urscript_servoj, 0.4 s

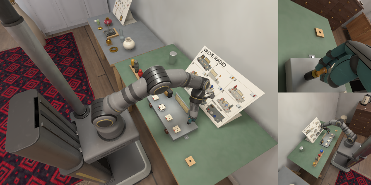R joints 14 51 13 78 143 -82 -32, 488 -139 89, 0 0 -100, -72 -69 0, 0, tips 2 32 102, 19 40 103, 5 50 105. Torso joints 585. Base. Camera 107 -347 835, 22 55 -81, 90 -43 -5
servoj([0.2466, 0.8833, 0.2221, 1.3700, 2.4974, -1.4288, -0.5512])
rq_move(254)
set_thumb([0.002, 0.032, 0.102])
set_index([0.019, 0.040, 0.103])
set_middle([0.005, 0.050, 0.105])
set_torso([0.585])
set_base([0.000, 0.000, 0.0000])

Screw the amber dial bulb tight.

servoj([0.2568, 0.9204, 0.2196, 1.2987, 2.5690, -1.4970, -0.4715])
rq_move(255)
set_thumb([0.021, 0.051, 0.094])
set_index([0.018, 0.039, 0.102])
set_middle([0.004, 0.034, 0.097])
set_base([0.000, 0.000, 0.0002])
